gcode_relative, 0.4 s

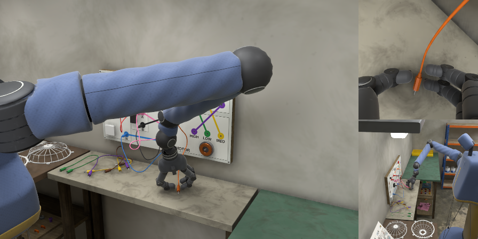R 744 -262 833, 39 5 -92, 57 -80 20, 20, tips 0 -22 158, 15 21 160, -15 20 160. Base. Camera -398 -933 1526, 83 48 -29, 50 -87 -1

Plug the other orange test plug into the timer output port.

G91 G1 X0.3 Y-0.1 Z-0.3 A0.0 B0.0 C0.0 S10.5
M100 (thumb) 0.0 3.9 0.0
M100 (index) 0.0 -5.5 -0.1
M100 (middle) 0.0 -4.9 -0.1
